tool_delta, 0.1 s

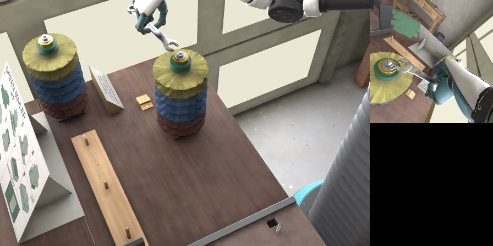R -95 912 990, -3 100 -8, -80 -7 -60, 4, tips 18 33 106, 18 60 108, 7 45 63, -10 43 56, -22 42 51. Base. Camera 1242, 0 81 59, 100 0 0

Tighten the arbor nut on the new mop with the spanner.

R503500502500500500496t503518490i504482489m500500500r500499501l500500500 B500500500
